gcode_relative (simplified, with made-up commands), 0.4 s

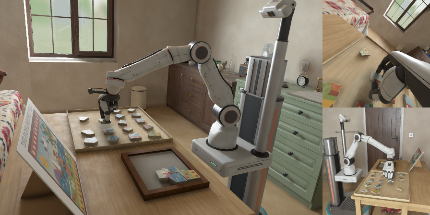R 627 -297 34, 0 -3 -100, -3 -100 3, 18, tips 24 38 155, 24 93 157, 9 61 95, -14 57 85, -30 57 77. Base. Camera 931 988 529, -42 -86 -30, -90 43 7

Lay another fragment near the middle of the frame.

G91 G1 X0.5 Y-0.1 Z8.7 A0.0 B0.0 C0.0 S3.7
M100 (middle) 0.0 1.1 -3.1
M100 (ring) -0.9 0.6 -3.0
M100 (little) -0.2 0.5 -1.5
